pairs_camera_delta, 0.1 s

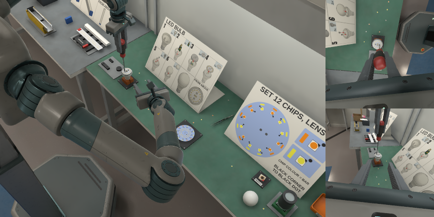R -88 -102 1395, -34 -43 84, 93 -29 23, 52. L -192 -286 1515, -2 61 80, -56 65 -51, 29. Base. Camera 1277, 0 -61 -79

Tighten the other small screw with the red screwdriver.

R: position x=+0 y=+0 z=+0 | L: position x=-1 y=+0 z=+0 rotation rx=+0.6 ry=-21.2 rz=-28.5 grip=-29 | base forward=+0 left=+0 turn_left=+0.0
